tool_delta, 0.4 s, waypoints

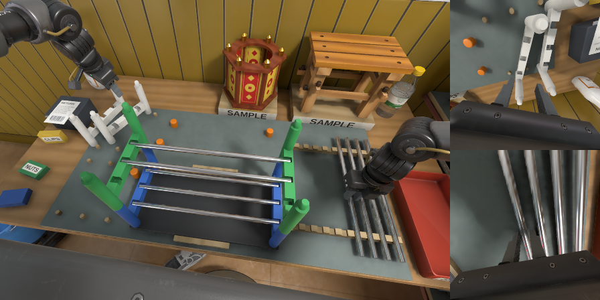R 411 658 288, 0 100 0, 99 0 -14, 20. L -393 498 617, 1 96 28, -82 -15 56, 43. Base. Head 9 54. Camera 714, 0 81 58, 100 0 0

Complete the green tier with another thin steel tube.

R500500510500500500500 L500500500
